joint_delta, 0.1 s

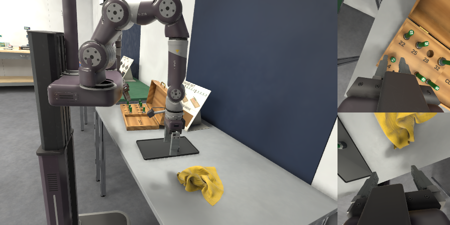R joints 16 28 40 108 1 4 -18, 338 -266 153, -1 0 -100, 1 -100 0, 94. L joints 81 59 21 92 -70 -22 19, 205 600 87, 38 20 -90, 47 -88 1, 33. Torso joints 904. Base. Camera 128 -992 562, 24 91 -34, 97 -22 9

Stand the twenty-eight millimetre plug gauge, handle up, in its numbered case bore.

R502502500498503501495500 L449383619503708550357503 B500500500
